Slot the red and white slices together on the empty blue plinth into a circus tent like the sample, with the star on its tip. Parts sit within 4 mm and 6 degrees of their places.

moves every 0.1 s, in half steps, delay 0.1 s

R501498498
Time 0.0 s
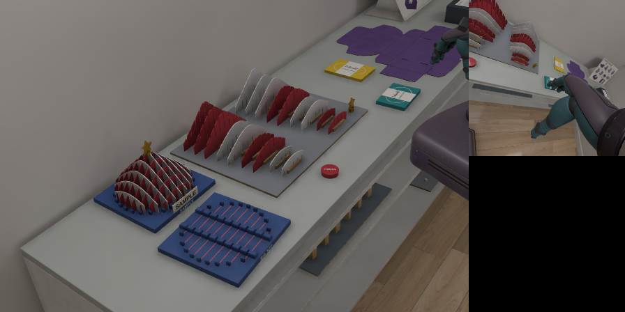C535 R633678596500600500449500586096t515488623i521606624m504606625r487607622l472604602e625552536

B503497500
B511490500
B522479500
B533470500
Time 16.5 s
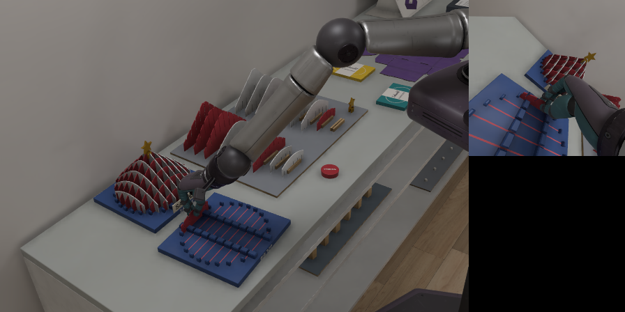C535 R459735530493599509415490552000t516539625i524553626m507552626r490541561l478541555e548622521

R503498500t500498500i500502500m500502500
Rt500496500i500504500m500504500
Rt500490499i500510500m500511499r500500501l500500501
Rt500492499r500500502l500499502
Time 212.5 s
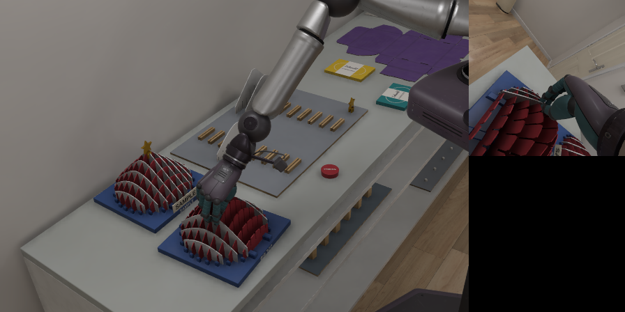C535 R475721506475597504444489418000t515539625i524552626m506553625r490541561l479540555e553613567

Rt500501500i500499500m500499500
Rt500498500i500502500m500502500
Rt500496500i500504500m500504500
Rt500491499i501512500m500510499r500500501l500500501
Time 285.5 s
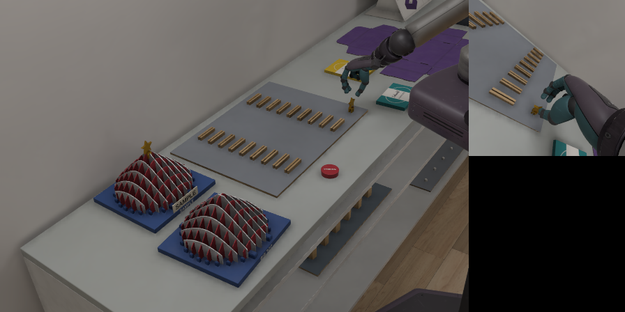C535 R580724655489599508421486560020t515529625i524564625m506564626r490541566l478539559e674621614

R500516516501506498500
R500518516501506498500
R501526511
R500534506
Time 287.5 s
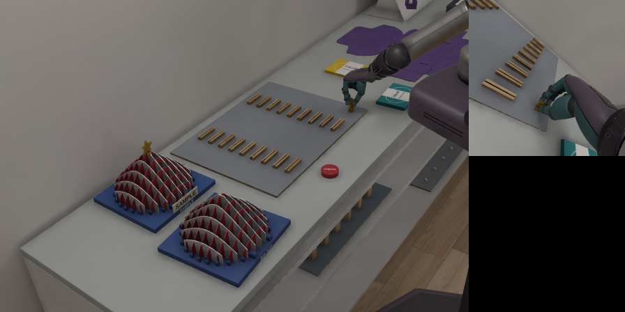C535 R580736659490599509424487563003t515537625i524554626m506554626r490541566l478539559e672632615

R501490498i499496498m500496498l501501497
R501482498r500500497
R500476497r499500497l500500498
R500472497i499496499l500500498
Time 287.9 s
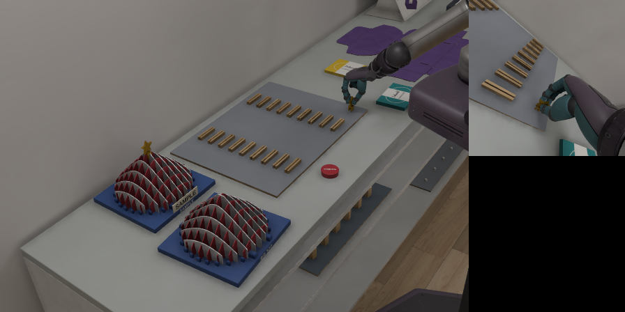C535 R580735659490599509424487563002t515538624i524555625m507555625r491541563l479540556e673631615

R500474497r500500497l500500498
R500476500
Rr500501498l500501498
hold
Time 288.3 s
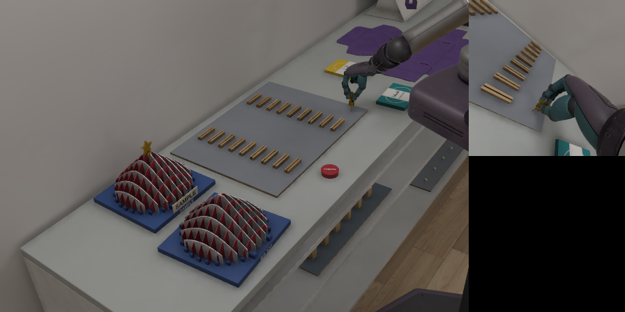C535 R580731659490599510424486563002t515538624i524555626m507555625r490540559l479540554e672627616

R500496497
Rr500501499l500501499
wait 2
R500502497
R497504495
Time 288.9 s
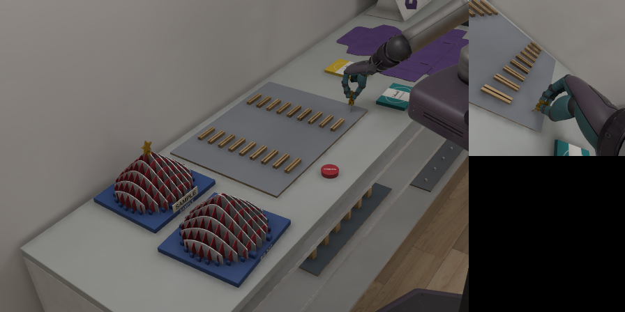C535 R580730659490599509424487563002t515538624i524555626m507555625r490542557l478542552e672626616

R486496480499500502500e500510500
R474482462497500500500e496498502
R455472438496498499500
R440466420496498499500
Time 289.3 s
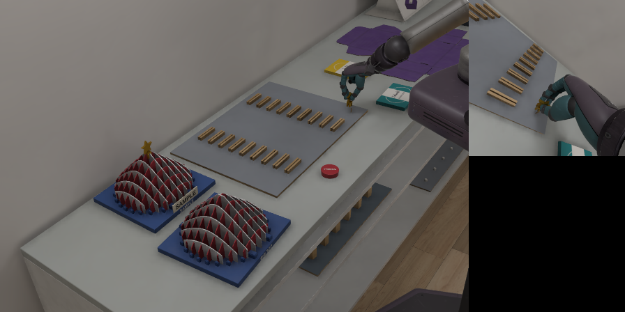C535 R578729656490599509424487563002t515538624i524555626m507555625r490542557l478542552e672627616

R429468405496498499500
R424470395494498498500e462500517
R422472394494498498500
R421474393493496499500
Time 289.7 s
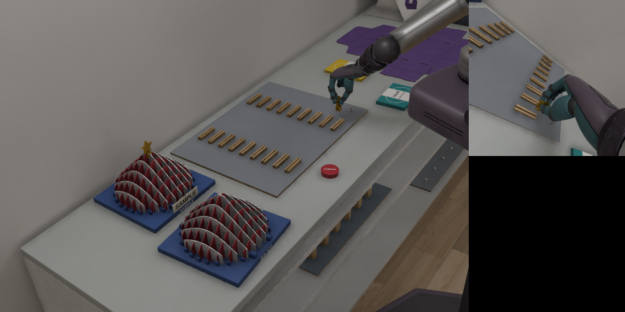C535 R565723639491599505423490563002t515538624i524555626m507555625r490542557l478542552e667625618

R422476394493496499500e434510525
R422476394493498499500e427510521
R422476394494498498500e418516522
R422474394494498498500e411516518
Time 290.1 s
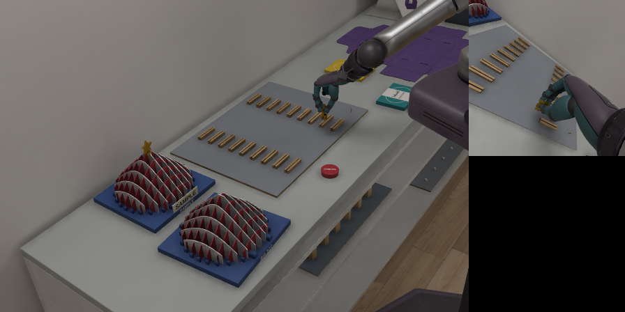C535 R551719621492600501422493562002t515538624i524555626m507555625r490542557l478542552e657626621

R422476391494496498500e406520515
R422476394494496498500e397518510
R422476394493498499500e393512506
R422476394493498499500e388514499
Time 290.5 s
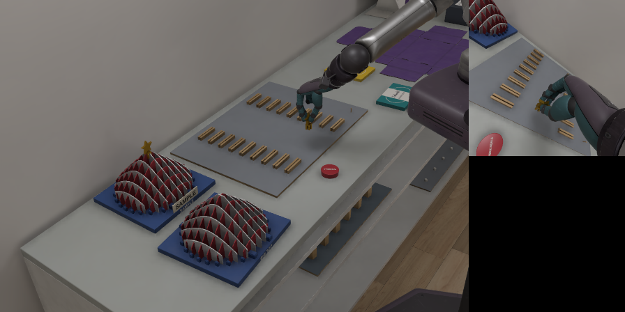C535 R538715602493600497420496560002t515538624i524555626m507555625r490542557l478542552e641629624

R423476393493498499500t502508498i499495498e387516493
R423476393494498498500e383514487
R422474394494496498500e385512481
R422474394493496499500e384508472
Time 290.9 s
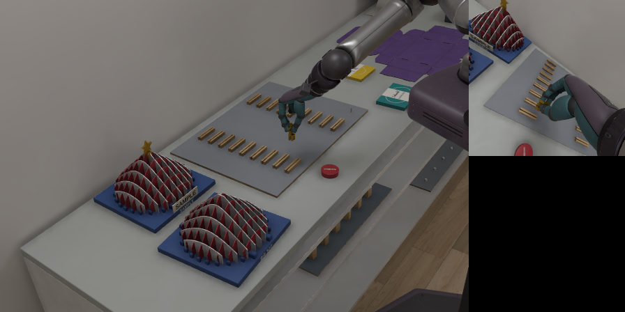C535 R524711584494600493420499560002t516537625i524554625m507555625r490542557l478542552e621632624

R422474394e385510465
R423476393493498499500e388508459
R423476393493498499500e390512451
R424474395493498499500e395506447
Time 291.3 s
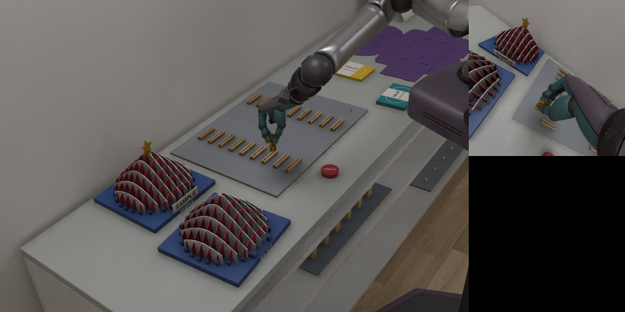C535 R510707566495599489419502558002t516537625i524554625m507555625r490542557l478542552e601633618

R425474397494498500500e396508437
R425474394494498500500e401504434
R425474394493498499500e403504425
R425476394493496499500e410500423
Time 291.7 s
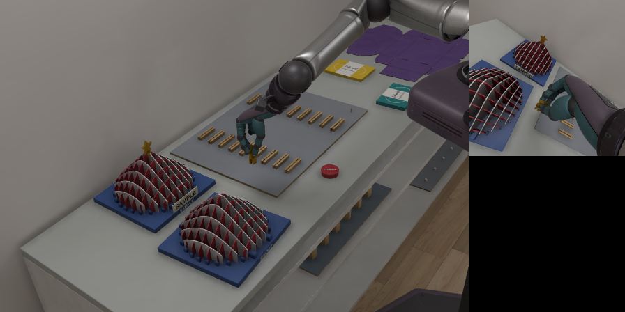C535 R496703547496599486418505557002t516537625i524554625m507555625r490542557l478542552e583634608

R427480398e419500423
R430480403494498500500e426502421
R440486417494498500500e437508426
R451492432
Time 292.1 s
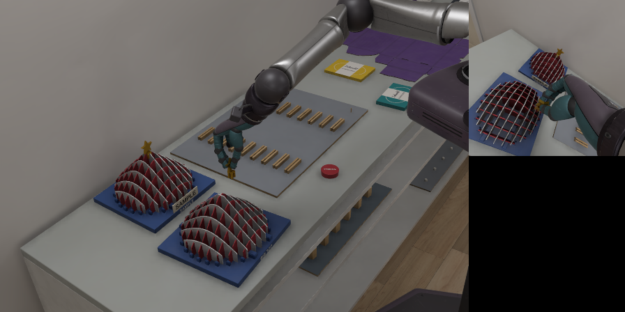C535 R483700530497598482417508556002t516537625i524554625m507555625r490542557l478542552e568634594

R468500451497498500500
R482504469
R492504485
hold
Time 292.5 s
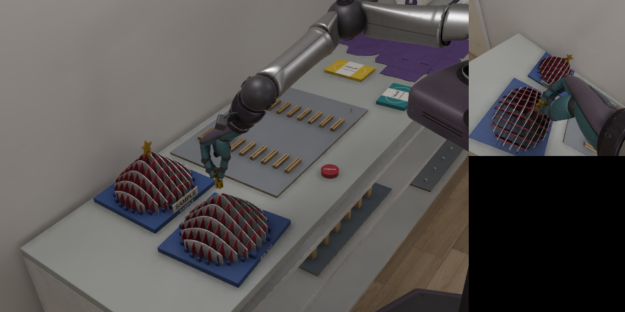C535 R477700522498598480417509555002t516537625i524554625m507555625r490542557l478542552e561635586

hold
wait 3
R506498500
R507498501
hold
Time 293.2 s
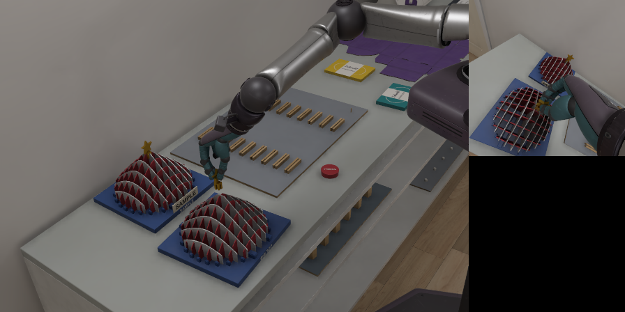C535 R477700521498598480417509555002t516537625i524554625m507555625r490542557l478542552e561635585

Rt502509497m500497499
R503498500
hold
hold
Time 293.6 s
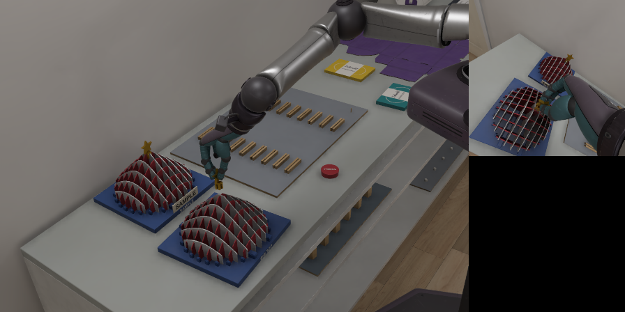C535 R477700522498598480417509555002t516538624i524555625m507555626r490542557l478542552e561635585

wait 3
R503502497500498497500
R502506494
R502508494501498496500
R503508497
R504508498
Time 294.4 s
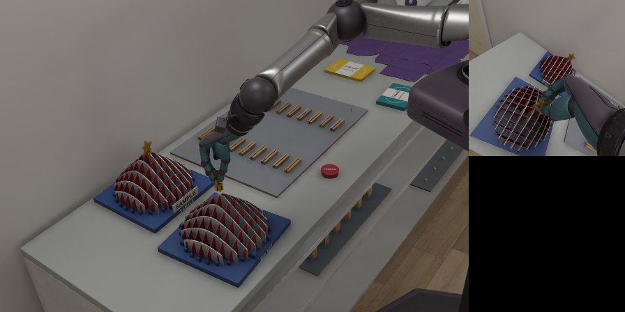C535 R477701521499598480416510554002t516538624i524555625m507555626r490542557l478542552e561636585

R505510497
R504508495
R504504493
R504500493
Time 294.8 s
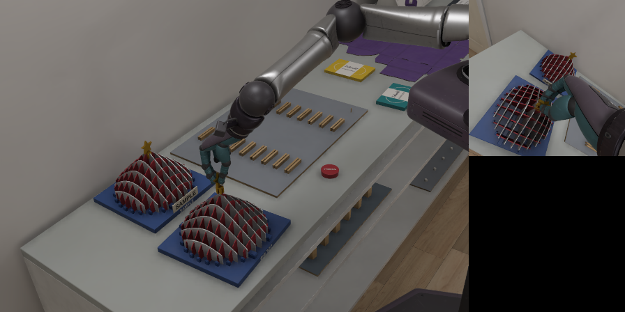C535 R478703521500598481416511554002t516538624i524555625m507555626r490542557l478542552e560636584

R505500488502500501500
R506498487510500503500
R506498484522498505500
R506500484530500508500e475490458
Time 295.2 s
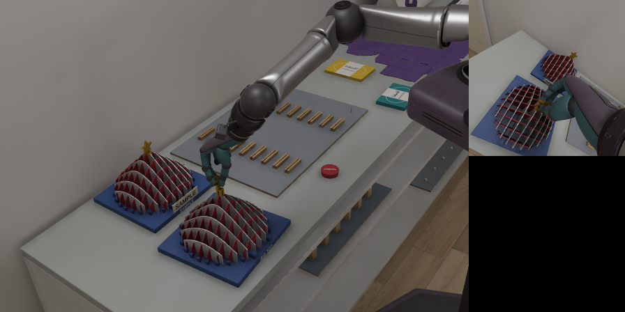C535 R478704519500598481416510554002t516538624i524555625m507555626r490542557l478542552e560636583

R505502485533500507500
R505502491529500506500
R504504495523500504500
R504504498513500503500
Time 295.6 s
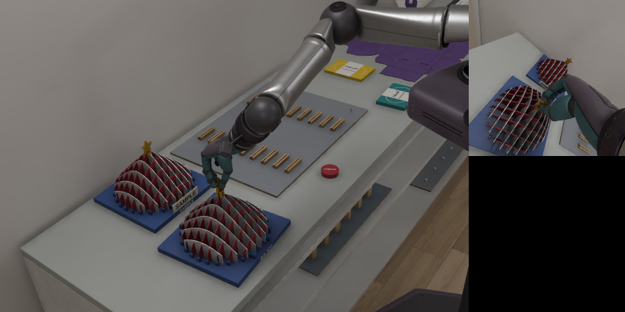C535 R478704517496600500416497554002t516538624i524555625m507555626r490542557l478542552e555634576

hold
hold
R502502501
hold
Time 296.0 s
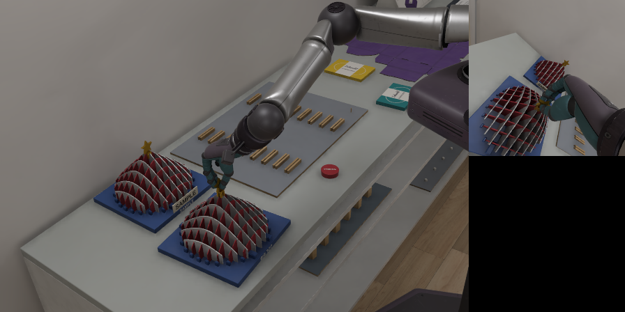C535 R478704517494600506416492554002t516538624i524554625m507555626r490542557l478542552e554633573

hold
R503498503
R503494503
R503490503
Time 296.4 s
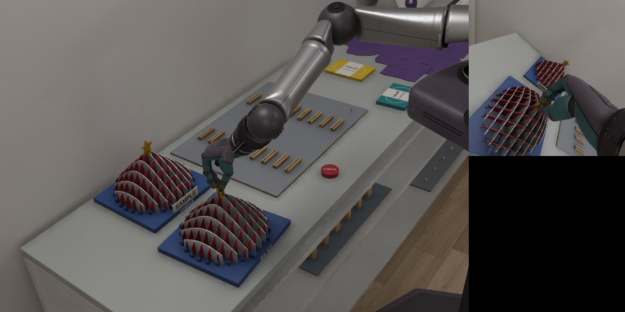C535 R478704517494600506416492554002t516538624i524554625m507555626r490542557l478542552e554633573

R503486500
R503486503494500498500
R501488508487500497500
R500490518475500495500
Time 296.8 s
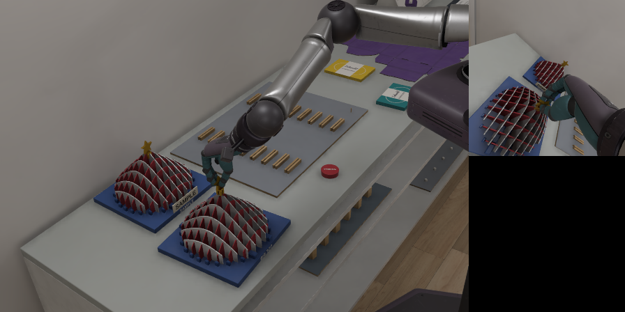C535 R478702518495600505416493554002t516538624i524555625m507555626r490542557l478542552e554632574

R499490523465502494500
R500490521467502496500
R500492516474502496500
R501494508484500497500
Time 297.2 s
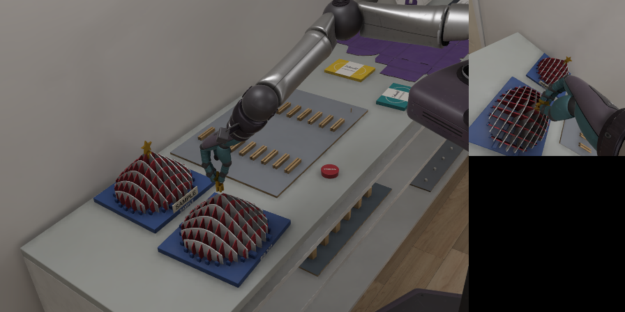C535 R478701520498599488417505555002t516538624i524555625m507555626r490542557l478542552e559634582

hold
hold
hold
hold
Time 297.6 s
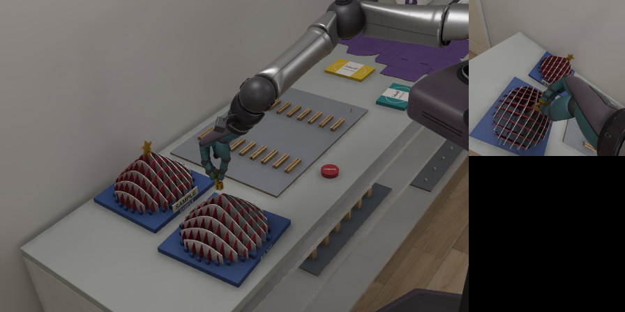C535 R478700521500598481417510554002t516538624i524555625m507555626r490542557l478542552e560634584

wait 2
R504506498500498500500
R504514498498496499500e500516497
R504518498e500520497
R503514497
R504508495
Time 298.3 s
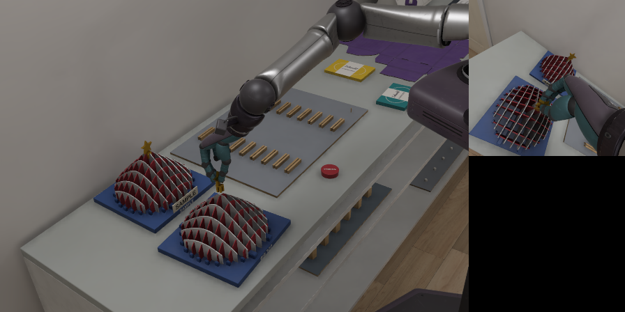C535 R478702521501598481416511553002t516538624i524555625m507555626r490542557l478542552e561636585

R505504494
R505502491t501509498i499496499m499496498
R506500490502500501500
R506500487512500502500
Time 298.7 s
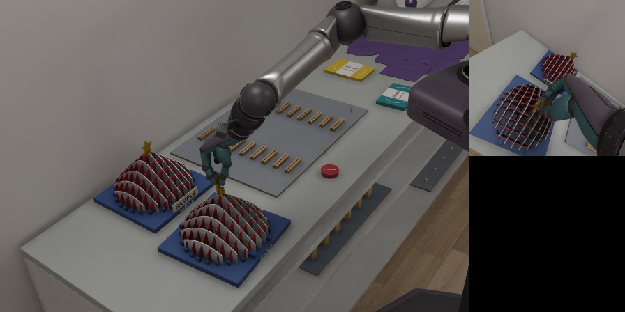C535 R478704521501598481416511553002t516538624i524555625m507555626r490542557l478542552e561637584

R506498484522500505500
R506498484530500508500
R505500485533500507500
R505502491529500506500
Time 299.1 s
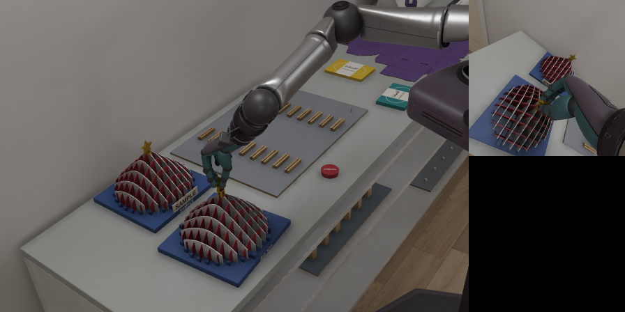C535 R478704519499599488416505553002t516538625i524555626m506555626r490542557l478542552e558635580

R502502494523500507500
R504500498515500505500
hold
hold
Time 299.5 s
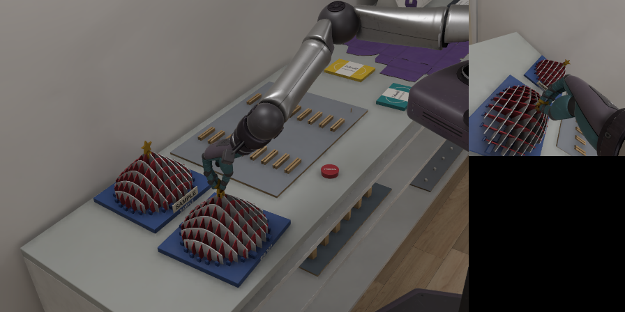C535 R478705518495600505416493553002t516538625i524555626m506555626r490542557l478542552e554633574

hold
hold
hold
R503500500
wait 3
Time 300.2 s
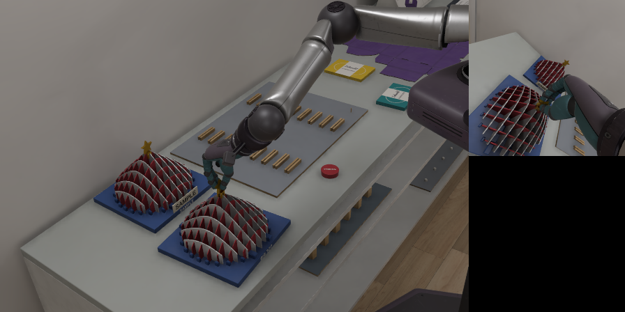C535 R479705518495600506416492553002t516538625i524555626m506555626r490542557l478542552e554633573

R503504500
R503508500
R504512498
R501510498
R503506500
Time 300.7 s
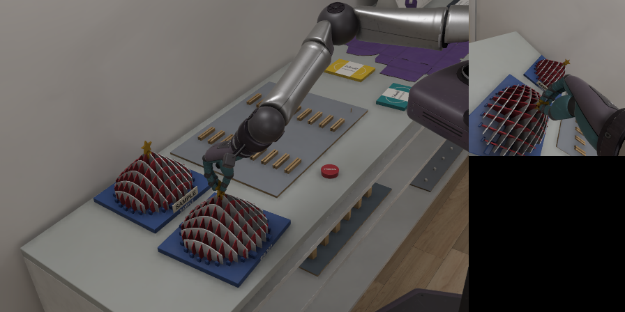C535 R479706518495600506416492553002t516538625i524555626m506555626r490542557l478542552e554633573

hold
hold
hold
Rt500507498i499496499m500497500
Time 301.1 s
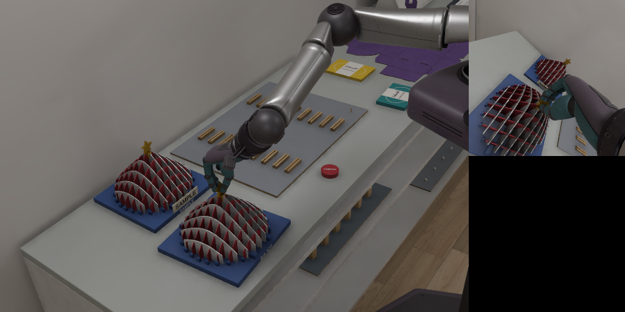C535 R479707518495600506416492553002t516538625i524555626m506555626r490542557l478542552e554634573

Rt500502500i500499500m500499500
Rt500499500i500501500m500501500
Rt500497500i500503500m500503499
Rt500495499i500505499m500505499
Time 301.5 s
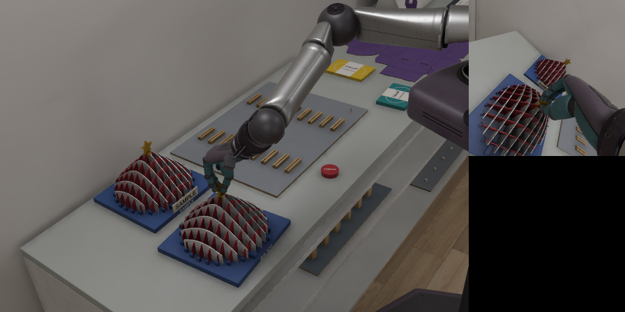C535 R479707518495600506416492553004t516537625i524556626m506556626r490542557l478542552e554634573

Rt500488499i500512499m500512499r500499504l500500502
Rt500490500i500510500m500510500l501498505
Rt500494500m500506500l500499504
Ri500501500r500500502
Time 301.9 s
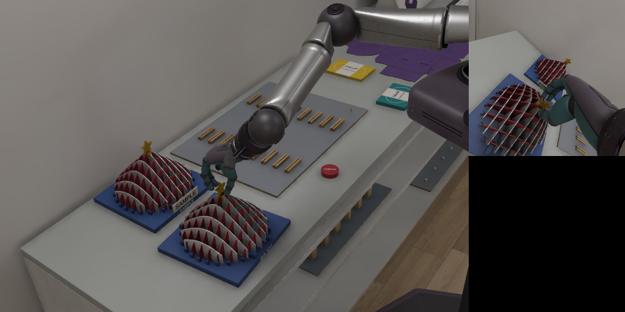C535 R479708518495600506416492553026t515526625i524567625m506567625r490541561l479540555e554634573

Rr500500502l500500502
hold
Rr500500502
Rr500500502l500500501
hold
R501494498r500500502
R501488498r500499501l501499501e500500500
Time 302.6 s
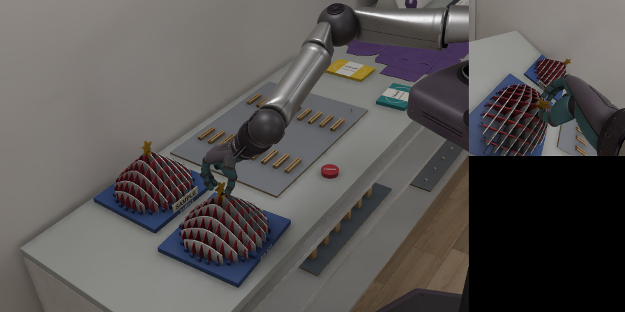C535 R479707518495600506416492553027t515526624i524567625m506567625r490541565l478540558e554634573

R504476498e498496499
R504462498e500486503
R508448497e500480503
R520442486
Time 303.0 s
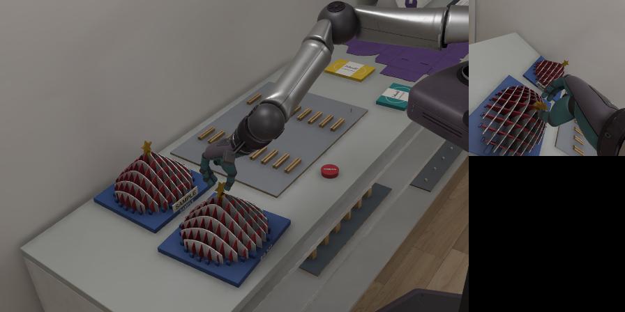C535 R479703518494600506416492553027t515526624i524567625m506567625r490540566l479539559e554633574

R537442472
R559446453
R576450436
R587458429e490480475
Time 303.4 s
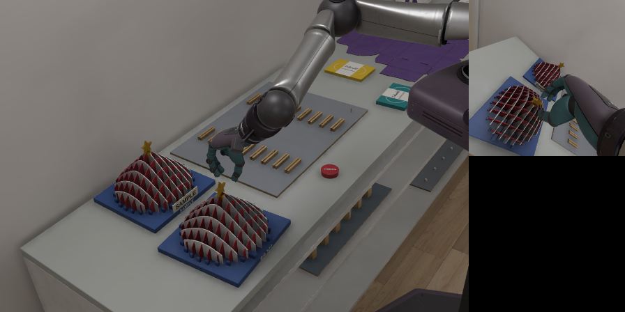C535 R485694512494600506416492553027t515526624i524567625m506567625r490540566l479539559e554628574

R587464429e488490471
R577476437
R564484450
R545498465
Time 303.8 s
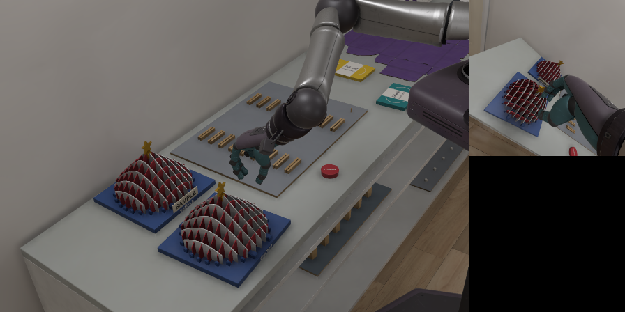C535 R498688502494600506416492553027t515526624i524567625m506567625r490540566l479539559e553625570

R529504478
R515506489
hold
R504500498
